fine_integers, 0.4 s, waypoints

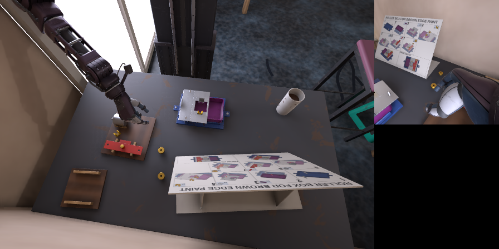R 297 -84 108, -15 54 -83, 97 25 -1, 19, tips 12 17 105, 12 62 105, 5 36 62, -8 34 56, -18 33 50. Base. Camera 575 107 694, -41 -7 -91, -14 99 -1
29670,-8393,10822,-16066,-20725,-4875,1879,1228,1749,10459,1210,6154,10536,538,3622,6218,-841,3354,5562,-1824,3310,4958,0,0,0

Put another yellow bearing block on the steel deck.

31717,-13937,9960,-21790,-18913,-3809,1842,1216,1761,10458,1178,6070,10533,534,3679,6171,-842,3355,5567,-1787,3315,4905,-1,-4,0
